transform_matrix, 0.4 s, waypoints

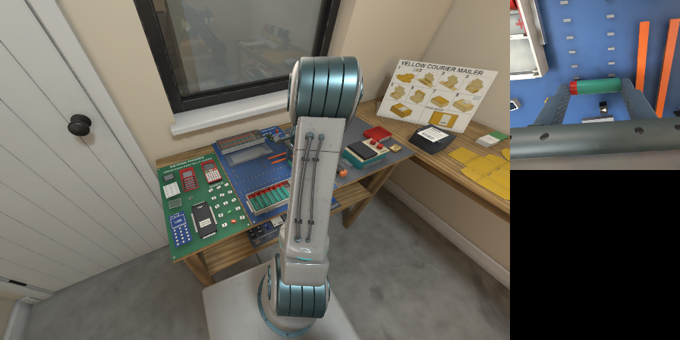R 467 -238 32, 0 0 -100, 100 8 0, 64. Base. Camera -2 121 586, 64 -25 -72, -37 -93 0
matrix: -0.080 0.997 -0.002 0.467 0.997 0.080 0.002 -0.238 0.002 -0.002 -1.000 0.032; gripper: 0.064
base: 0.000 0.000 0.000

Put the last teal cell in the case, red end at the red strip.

matrix: 0.332 0.943 0.001 0.455 0.943 -0.332 0.001 -0.230 0.002 0.001 -1.000 0.059; gripper: 0.053
